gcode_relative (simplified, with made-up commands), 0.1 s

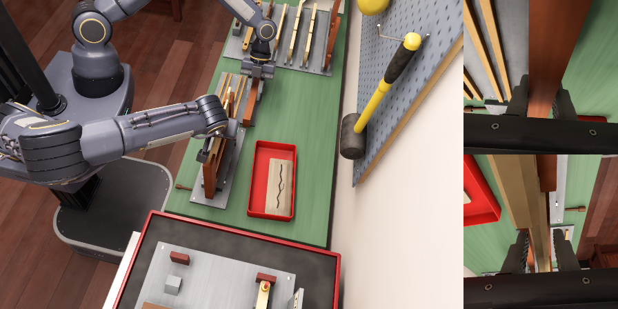R 506 -7 168, 0 44 -90, -100 -1 0, 30. L 554 268 35, 1 -50 -87, 100 1 0, 24. Base. Camera 650 -565 972, -10 52 -85, 97 23 3

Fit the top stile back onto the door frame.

T1 G91 G1 X0.3 Y-0.1 Z4.0
T2 G91 G1 X-0.1 Y-0.1 Z3.9 A0.0 B0.0 C0.0 S0.0
